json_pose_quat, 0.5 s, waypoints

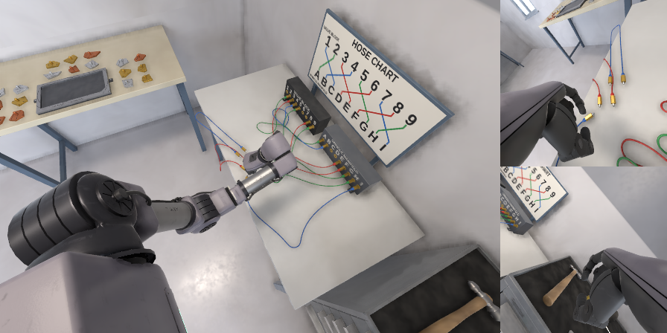R 406 -311 296, 48 -16 -87, 87 20 44, 12, tips 16 27 109, 23 66 110, 5 44 74, -11 40 66, -27 37 59. L 429 394 111, 19 -11 -98, 75 -63 21, 12, tips 15 -27 108, 23 -66 110, 5 -43 74, -11 -40 66, -27 -38 59. Base. Head 59 62. Camera 193 55 896, 24 40 -88, 86 -51 0
{"right": {"position": [0.406, -0.311, 0.296], "rotation": [0.241, 0.624, 0.737, 0.097], "gripper": 0.012, "thumb": [0.016, 0.027, 0.109], "index": [0.023, 0.066, 0.110], "middle": [0.005, 0.044, 0.074], "ring": [-0.011, 0.040, 0.066], "little": [-0.027, 0.037, 0.059]}, "left": {"position": [0.429, 0.394, 0.111], "rotation": [0.089, 0.901, 0.420, 0.064], "gripper": 0.012, "thumb": [0.015, -0.027, 0.108], "index": [0.023, -0.066, 0.110], "middle": [0.005, -0.043, 0.074], "ring": [-0.011, -0.040, 0.066], "little": [-0.027, -0.038, 0.059]}, "base": [0.000, 0.000, 0.000], "head": [1.033, 1.083]}

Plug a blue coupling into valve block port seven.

{"right": {"rotation": [0.240, 0.623, 0.738, 0.099], "little": [-0.027, 0.038, 0.059]}, "left": {"position": [0.430, 0.394, 0.112], "rotation": [0.087, 0.901, 0.420, 0.064], "index": [0.022, -0.066, 0.110], "ring": [-0.012, -0.040, 0.065], "little": [-0.028, -0.037, 0.059]}, "base": [-0.007, -0.040, 0.110], "head": [1.030, 1.083]}
